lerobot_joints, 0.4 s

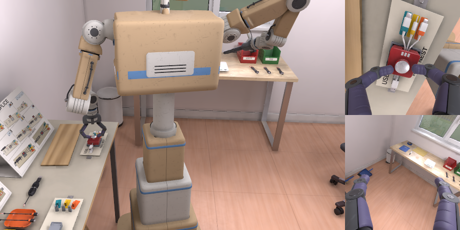R joints 30 132 -103 144 41 10 146, 269 -444 468, 88 23 -41, 34 -92 21, 126, tips 0 -74 146, 0 74 147. L joints -19 17 6 97 -63 -69 156, 177 333 43, -1 0 -100, 10 -100 0, 31, tips 0 24 130, 0 -24 130. Torso joints 722. Base. Camera -1309 254 1001, 85 -19 -49, -21 -98 3
{"right_j1.pos": 30.3, "right_j2.pos": 132.1, "right_j3.pos": -103.2, "right_j4.pos": 143.6, "right_j5.pos": 40.9, "right_j6.pos": 10.4, "right_j7.pos": 145.7, "right_grip.pos": 100, "right_thumb_x.pos": 0.0, "right_thumb_y.pos": -74.4, "right_thumb_z.pos": 146.1, "right_index_x.pos": 0.0, "right_index_y.pos": 73.6, "right_index_z.pos": 146.7, "left_j1.pos": -18.8, "left_j2.pos": 17.4, "left_j3.pos": 6.2, "left_j4.pos": 97.3, "left_j5.pos": -62.5, "left_j6.pos": -69.2, "left_j7.pos": 156.0, "left_grip.pos": 25, "left_thumb_x.pos": 0.0, "left_thumb_y.pos": 24.5, "left_thumb_z.pos": 129.9, "left_index_x.pos": 0.0, "left_index_y.pos": -23.6, "left_index_z.pos": 130.4, "t1.pos": 722.1, "forward.pos": 0.0, "left.pos": 0.0, "turn_left.pos": 0.0}

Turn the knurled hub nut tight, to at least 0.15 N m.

{"right_j1.pos": 30.3, "right_j2.pos": 132.1, "right_j3.pos": -103.2, "right_j4.pos": 143.6, "right_j5.pos": 40.9, "right_j6.pos": 10.4, "right_j7.pos": 145.7, "right_grip.pos": 100, "right_thumb_x.pos": 0.0, "right_thumb_y.pos": -74.4, "right_thumb_z.pos": 146.1, "right_index_x.pos": 0.0, "right_index_y.pos": 73.6, "right_index_z.pos": 146.7, "left_j1.pos": -18.7, "left_j2.pos": 17.5, "left_j3.pos": 5.9, "left_j4.pos": 97.4, "left_j5.pos": -62.3, "left_j6.pos": -69.3, "left_j7.pos": 155.9, "left_grip.pos": 17, "left_thumb_x.pos": 0.0, "left_thumb_y.pos": 20.0, "left_thumb_z.pos": 129.9, "left_index_x.pos": 0.0, "left_index_y.pos": -18.6, "left_index_z.pos": 130.3, "t1.pos": 722.1, "forward.pos": 0.0, "left.pos": 0.0, "turn_left.pos": 0.0}
